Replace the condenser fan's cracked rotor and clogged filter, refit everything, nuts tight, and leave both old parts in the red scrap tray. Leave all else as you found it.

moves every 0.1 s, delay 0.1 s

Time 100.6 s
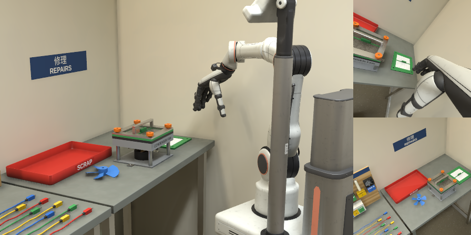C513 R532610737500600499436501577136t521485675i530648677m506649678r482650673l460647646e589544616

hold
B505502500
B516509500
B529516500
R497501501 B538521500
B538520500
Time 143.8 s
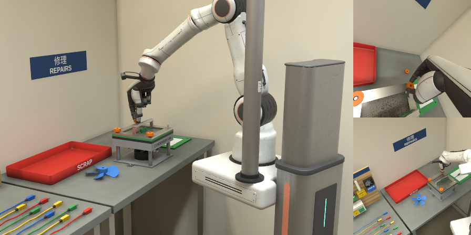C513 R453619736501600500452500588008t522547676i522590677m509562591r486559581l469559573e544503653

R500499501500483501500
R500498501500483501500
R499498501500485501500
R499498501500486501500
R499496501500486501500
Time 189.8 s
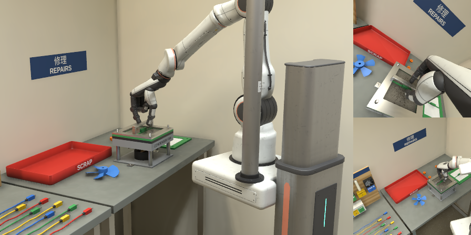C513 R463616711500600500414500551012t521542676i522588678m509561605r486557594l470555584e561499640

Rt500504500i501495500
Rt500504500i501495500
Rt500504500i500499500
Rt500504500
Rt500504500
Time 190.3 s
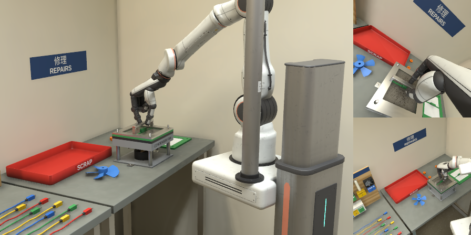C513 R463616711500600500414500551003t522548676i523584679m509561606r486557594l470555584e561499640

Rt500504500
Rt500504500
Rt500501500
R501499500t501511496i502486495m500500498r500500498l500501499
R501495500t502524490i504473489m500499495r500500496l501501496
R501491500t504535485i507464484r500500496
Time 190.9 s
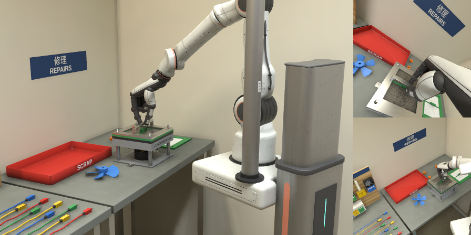C513 R463616711500600500414500551000t522553676i522582678m509562604r486557592l470556583e561499640

R501485500m500500495r500500496l501501496
R501482500t504533486m500500495r500500496l501501497
R501476502r500501496l501501497
R500471508m500500496r500501496l500501497
R496473522m500500496r500501496l500501497
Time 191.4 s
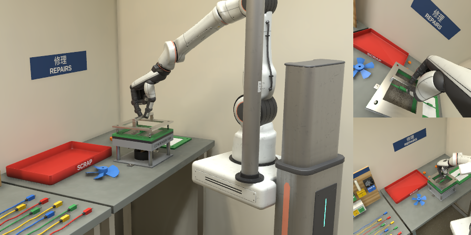C513 R463605713500600500414500551000t522553676i523581678m509561597r486557586l470558577e564499637

R494482535
R492493545m500500496r500501496l500501497
R491499551
R490503553501500500500m500501497r500501497l500501498
R490504552m500501497r499502498
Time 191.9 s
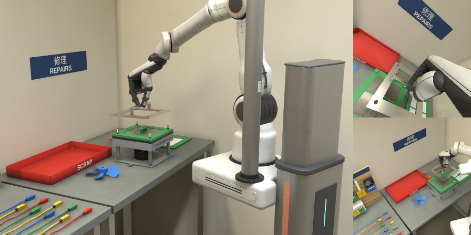C513 R458602734501600499414501550000t522553676i523581678m510562592r486558581l469559573e555500647

R491505551
R491506551m500502498r499502499l500500499
R491508552
R491511551
R491515549
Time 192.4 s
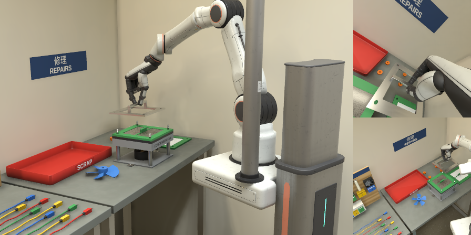C513 R452606762501600499413502550000t522553676i523581678m510564589r485560579l468559572e542508668

R491518548
R491522546
R492525544
R492529543
R492531540
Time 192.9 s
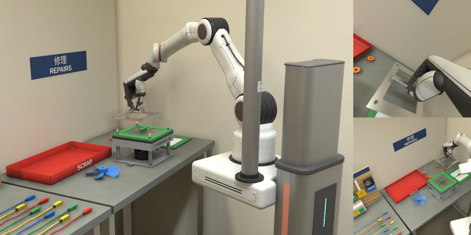C513 R447619787501600499414502550000t522553676i523581678m510564589r485560579l468559572e531524689

R493535537
R494537532
R495537521
R497532510
R499521503
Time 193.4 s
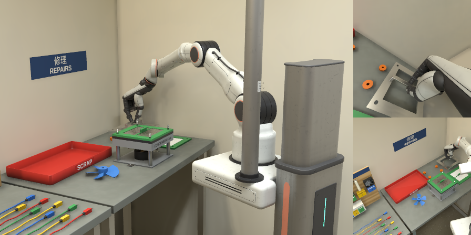C513 R443641804501600499414501550000t522553676i523581678m510564589r485560579l468559572e525548706

R500512500
R500507499
R500509499i505474487r500501500
Rt504528488
Rt500497503i499504503m499497517r500497515l502496513
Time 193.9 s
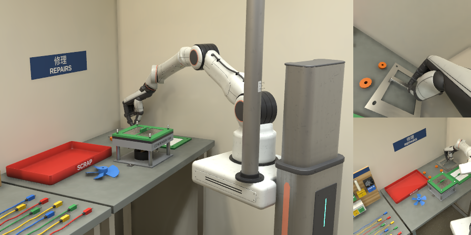C513 R443644804500600500414500551000t522559674i524574675m510564589r485561579l468559572e524549706

R501506498t500498503
Rt499499502i499502502
Rt499492501i499504500r500500503
R502498494t500484501i499509500
R503487488t500475501i499514500
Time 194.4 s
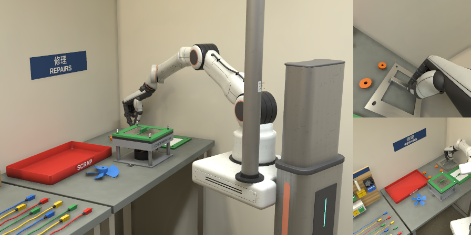C513 R443643804500600500414500551000t521555676i523581678m509562606r486558594l470555585e524548706

R506477475t500474500i499516500
R508472462501500501500t500489500
R509475453t500498500i499506500
R509480450t500503500
R510482449499500500500
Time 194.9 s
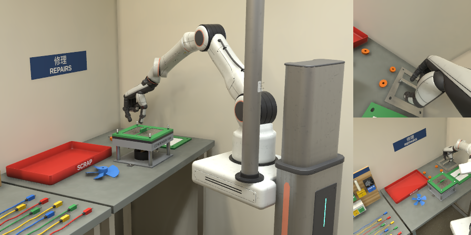C513 R447632787499600502414498551024t521534677i522596678m509562606r486558594l470555585e529530694

R510483449
R510482448499499500500t500501500
R510483449499499500500
R510483448
R510483448
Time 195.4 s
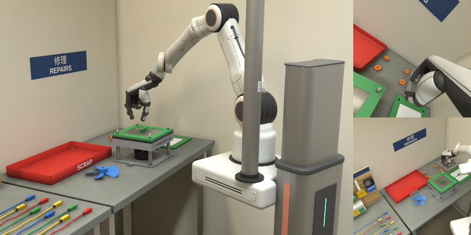C513 R453622757497600503414496551022t521536676i522597678m509562606r486558594l470555585e540509670

R509483449499499500500
R510484448
R510488448499500500500
R510493448
R510499448
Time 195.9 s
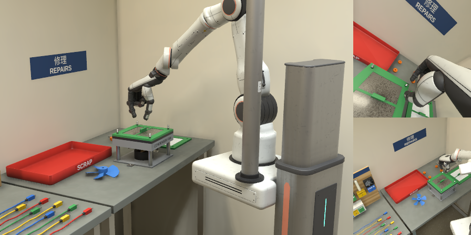C513 R458615730496600504414495551022t521536676i522597678m509562606r486558594l470555585e553500649

R510502451499499500500
R508504461
R506505471
R503503485
hold
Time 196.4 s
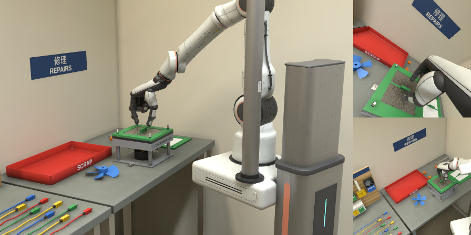C513 R462617712496600504414494551022t521536676i522597678m509562606r486558594l470555585e562499639

hold
R500500500
Rt500502500i500497500
R501505499t500504500i500495500
R503510500i500495500
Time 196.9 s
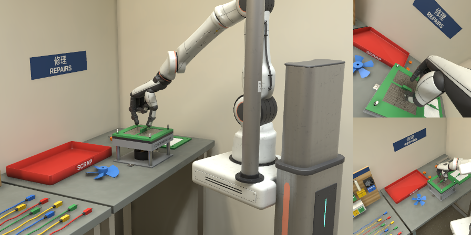C513 R462618711496600503414495550019t522538676i522594678m509561605r486558594l470555585e561499639

R503512500t500504500i500495500
R502510500t500503500i500495500
R501507500t500503500i500494500
R501504500t499503500i500494500
R501501500t499503500i500494500
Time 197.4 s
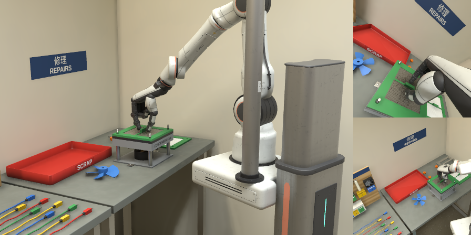C513 R463622711496600503414495550011t522542676i522587678m509561605r486558594l470555585e559499641

Rt500504500i501494500
Rt500504500i501494500
Rt500504500i500499499
Rt500504500
Rt500504500
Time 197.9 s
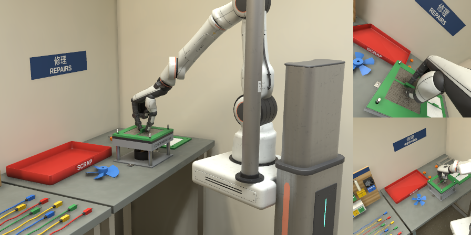C513 R463623711496600503414495550003t521548676i523582678m509562606r486558594l470555585e559499641

Rt500505500
Rt500504500i500501500
Rt500504500
Rt500505500
Rt500505500i500501500
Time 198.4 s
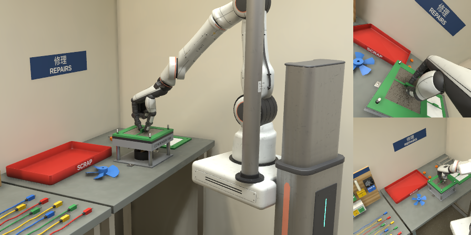C513 R463623711496600503414495550000t521553677i523583678m509562606r486558594l470555585e559499641

Rt500504498i500496499m500500499r500500499l500500499
R500496500t501508497i502490497m500500496r500500496l500500496
R501492500t501512495i502485495m500499495l501500496
R501486500m500500495r500500496l501501496
R501483500t501513496m500500495r500500496l501501496
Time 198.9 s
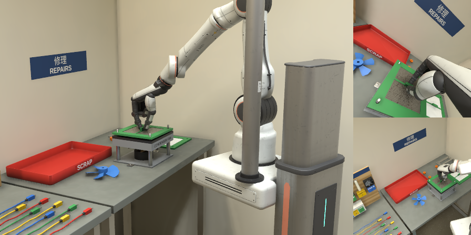C513 R463620711496600503414495550000t522555676i523581677m509561601r486557590l470556581e561499640

R500474500m500500495r500500496
R499465500m500500496r500501496l501501497
R493462499m500500496r500501496l500501497
R483465499m500500496r500501496l500501497
R470476499
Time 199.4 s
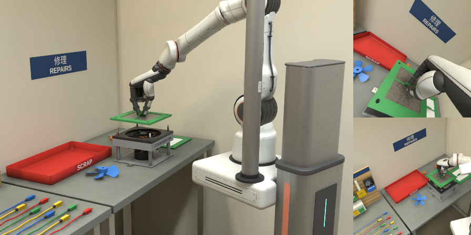C513 R459603711496600503414495550000t521555676i523581677m509562595r486558584l470557575e566499636

R460487499m500500496r500501497l500501497
R453498498
R451504497m500501497r499502498l500501498
R451508497
R450509498500499502500m500501498r499502498
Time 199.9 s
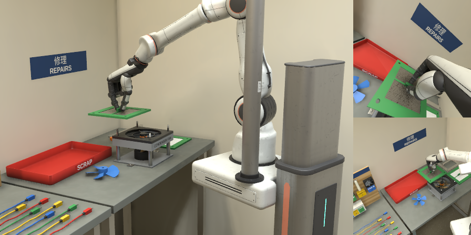C513 R434602709497600503414496551000t521555676i523581677m509563590r486560580l469559572e550500646

R451513498
R453516497
R456522497
R459527498
R464533498
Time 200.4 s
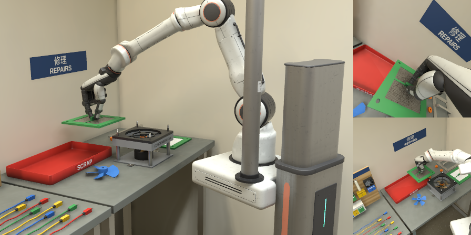C513 R411611708497600502413497550000t521555676i523581677m509564589r485561579l469559572e532506652

R468537499
R474539499
R477539499
R483531499
R488522500
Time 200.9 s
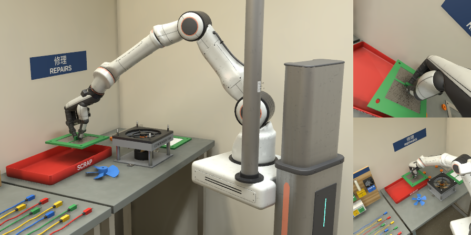C513 R394633707497600502413496550000t521555676i523581677m509564589r485561579l469559572e511520659

R495511501
hold
R502498500
hold
hold
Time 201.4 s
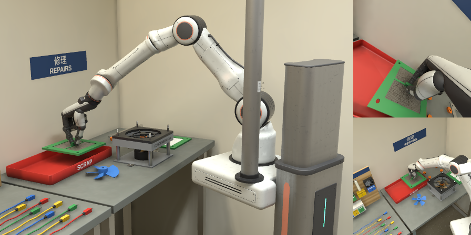C513 R392637707496600503413495550000t521555676i523581677m509564589r485561579l469559572e509522659

hold
R502501500
R502510500
R501520500
R501523500
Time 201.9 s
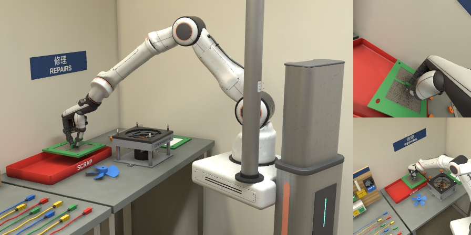C513 R392640707496600503413495550000t521555676i523581677m509564589r485561579l469559572e509522659

R501519500
R501512500
R502507500
R502504500
R501503500
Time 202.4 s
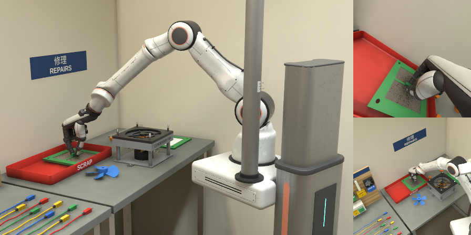C513 R392649707496600503413495550000t521555676i523581677m509564589r485561579l469559572e505526661

R501502500
hold
hold
R502500500
R502501500
hold
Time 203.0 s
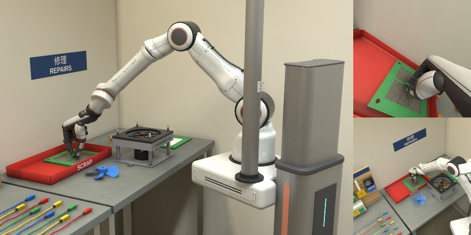C513 R392650707496600503413495550000t521555676i523581677m509564589r485561579l469559572e505527661

hold
Rt501506498i501494498
R502499500t500499500i500499500
Ri500501500
Rt500499500i500502500
R501499500t500498500i500502500
Rt500497500i499503500
R501498500t500488500i499509500m500499506r500498505l501498505
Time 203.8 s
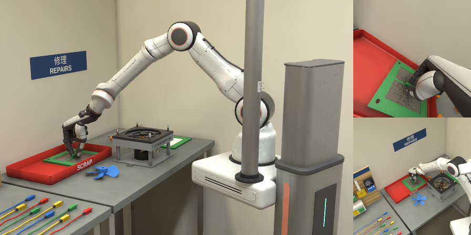C513 R392650707496600503413495550000t521552676i523584678m509564589r485561579l469559572e505527661

R502495500t500479500i499515500
R503485500t500476500i499518501m500499511r501496506l501498508
R506474500t500485500i499513500r500498507l501499506
R515465500500499500500t500495500i500506500m500501506r500499506l500500504
R526462500m500500503r500500506l500500502
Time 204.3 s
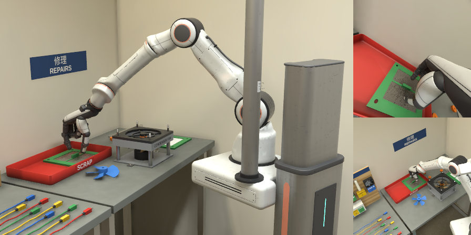C513 R395640707495600503413495549034t521528676i521604678m509562601r486557590l469556581e510521660

R535460501m499500503r500500503l500500502
R539463501499499499500m499499504r500500503
R541466502499498499500l501500502
R543468501m500500502
R544470501499499499500l501499501
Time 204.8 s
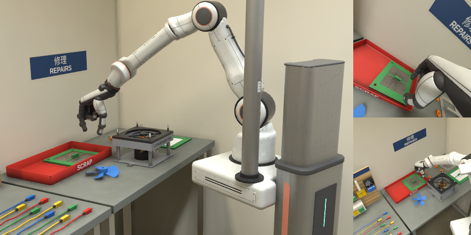C513 R415621709495600503412494548033t521529676i522604678m508562605r486557594l470556584e530507654

R544474501
R544487502499499498500
R545499502500498498500
R547508502
R550511502499499499500
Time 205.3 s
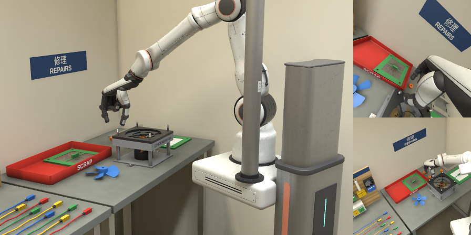C513 R438616710495600503411495546033t521529676i522604678m509562606r486557594l470555584e548501648

R552514503499499499500
R548513503
R538511502
R528509502500499498500
R516506501
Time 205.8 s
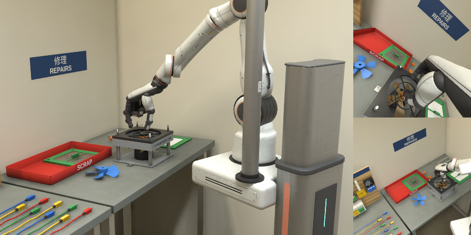C513 R460622711496600502411495545033t521529676i522604678m509562606r486557594l470555584e558499643

R506502501
hold
hold
hold
hold
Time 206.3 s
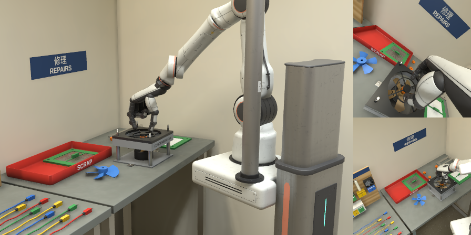C513 R462622711497600502410496544033t521529676i522604678m509562606r486557594l470555584e558499643

R501500500
hold
R501500500
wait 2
R502505499t500504500i499496500
R503511499499500501500
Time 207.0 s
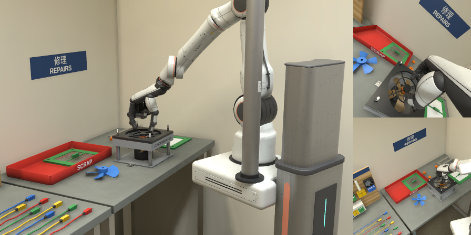C513 R462623711497600502410496544032t521530676i522604678m509562605r486557594l470555584e558499643

R503512500t500504500i500496500
R502510501500500500500t500503500i500495500
R501507500t500503500i500495500
R501504499t500503500i500495500
Rt500503500i500495500
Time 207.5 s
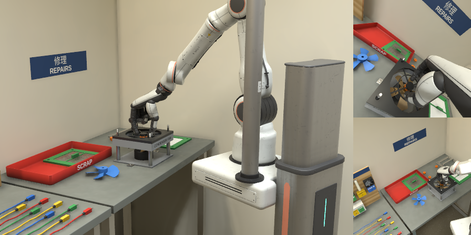C513 R463629711497600501410497544023t521535676i522598678m509562605r486557594l470555584e555499645

Rt500503500i500495500
Rt500503500i500495500
Rt500503500i500495500
Rt500503500i500495500
Rt500503500i500495500
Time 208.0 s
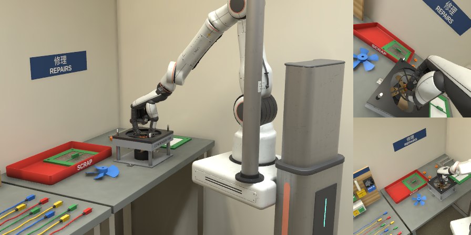C513 R463629711497600501410496544016t522539676i522591678m509562606r486557594l470555584e555499645

Rt500504500i500499499
Rt500504500
Rt500501500i500495499
R501499500t500506498i501489498m500500497r500501497l500501498
R501495500t501511497i502484496m500499495r500500496l501500496
R501491500t501514496i502483495r500500496l501501496
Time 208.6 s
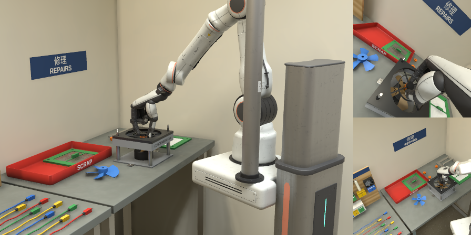C513 R463628711497600501410496544012t522542676i522589678m509562604r486557592l470556583e556499645

R502487500i502483495m500500495r500500496l501501496
R502483500m500500495r500500496l501501496
R501475499r500500496
R501466500m500500496r500501496l500501497
R498462504m500500496r500501496l500501497
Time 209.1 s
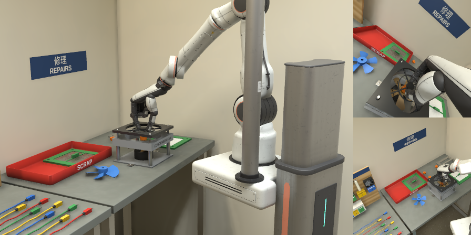C513 R462619711496600502410496544011t522542676i522588678m509562597r486557586l470557577e561499640

R492464510
R483474520t501515496i502485496m500500496r499501496l500501497
R475484529
R469496536m500501496r499502498
R467503538
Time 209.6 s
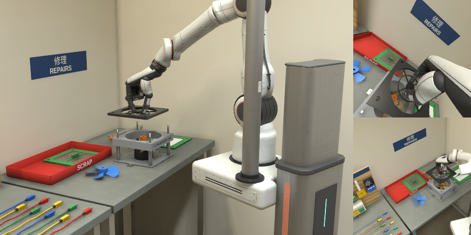C513 R453605721497600501410497544012t522542676i522587678m509562592r486558581l469559573e554500647

R467508538m500502498r500502499l500501499
R467509537
R468512536
R469515535
R471522533
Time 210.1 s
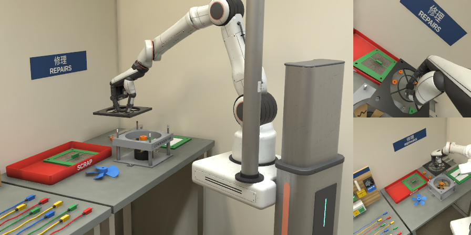C513 R437610739498600500410498544013t522542676i522587678m509564589r486560580l469560572e539506662

R473528530
R478536525
R482541520
R487546515
R491545510
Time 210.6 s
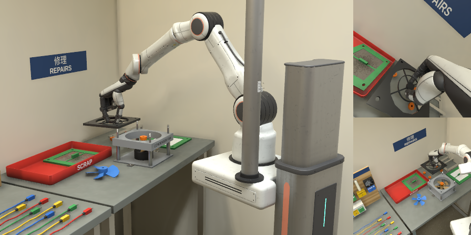C513 R422630755498600500410498544013t521542676i522587678m509564589r486560580l469560572e521523680

R496539505
R499530502
R500520500
R501511499
R501506499
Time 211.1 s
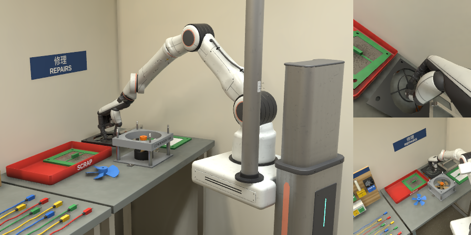C513 R420648757497600501410497544013t521542676i522587678m509564589r486560580l469560572e517530684

R501504500
R501502500
hold
R501499499
hold
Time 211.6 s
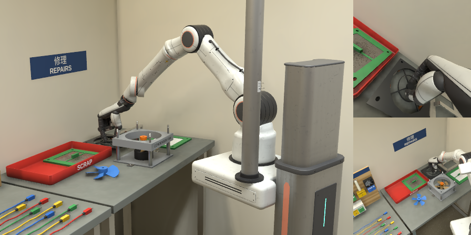C513 R420650757497600502410496544013t521542676i522587678m509564589r486560580l469560572e516530685

hold
R501500500
R501501500
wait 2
Rt501508498i501492498
R502500499t500499500i500499500
Ri500501500
Rt500499500i500502500
Rt500498500i500502500
R501498500t500497500i499503500
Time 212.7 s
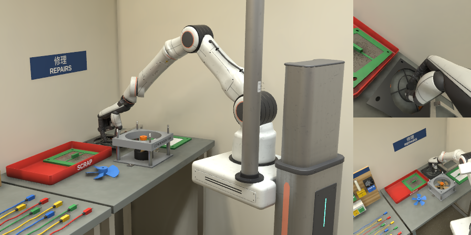C513 R420650757497600501410496544016t521540676i522589679m509564589r486560580l469560572e516531685

Rt500491500i499510499m500497504r500500504l501498504
R501495500i499510499m500499505r500498505l500498504
R501485499t500496500m500498511r500496506l501497508
R502475498500501500500i500503500m500500507r500498507l500499505
R505472495500506500500r500499506l500500505
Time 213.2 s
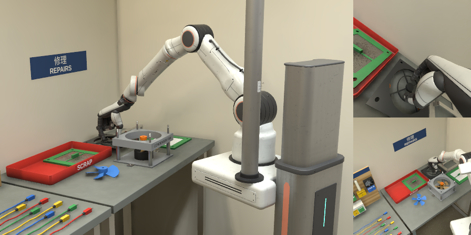C513 R420648757497600501410496544028t521532676i521600678m509562595r486558585l469557577e517529684

R508475492500512500500m500500503r500501505l500500502
R510479489500514500500i500499500r500500503l501500502
R512482487500513499500m499500503r500500503l501500502
R513485486500513499500m499500503l501500502
R513486486499513499500m500500503l500499502
